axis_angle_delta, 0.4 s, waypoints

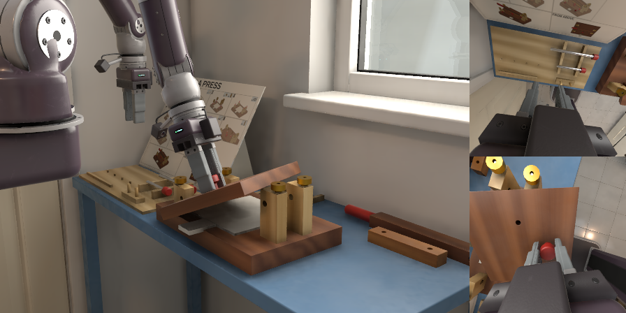R 395 -101 129, 10 -40 -91, -89 -44 9, 30. L 453 329 192, -1 0 -100, -1 -100 0, 36. Base. Camera -123 -876 409, 58 78 -24, 80 -59 -1

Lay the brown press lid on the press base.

right position: 0.1 0.0 0.5; rotation: 0.98 0.18 -0.12 1.9; gripper: 2.0
left position: 0.0 0.0 0.0; rotation: 0.99 0.12 -0.03 0.1
base: 0.0 0.0 0.0
